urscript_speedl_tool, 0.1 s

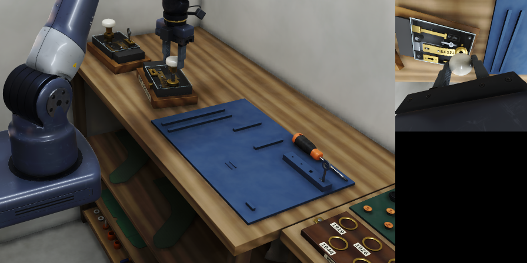R -30 622 1377, 1 100 0, 75 -1 -66, 47. Base. Camera 755, 4 53 85, 100 -7 0

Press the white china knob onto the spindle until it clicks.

speedl(in_tool([0.004, 0.000, 0.004, 0.00, 0.00, 0.00]), a=5)
rq_move(170)
set_base([0.000, 0.000, 0.00])
